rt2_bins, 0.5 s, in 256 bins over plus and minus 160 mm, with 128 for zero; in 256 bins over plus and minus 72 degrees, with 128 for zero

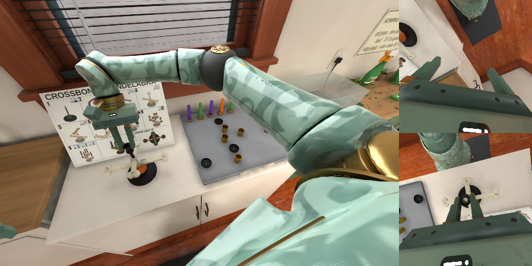R 508 -32 193, -34 13 -93, 33 94 2, 22. L 352 241 262, 0 0 -100, -45 89 0, 110. Base. Head -37 48. Camera 154 -46 552, 54 -40 -74, -60 -80 0

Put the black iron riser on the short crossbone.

0 131 131 129 128 129 128 218 128 128 128 128 128 128 0 128 128 128 128 128
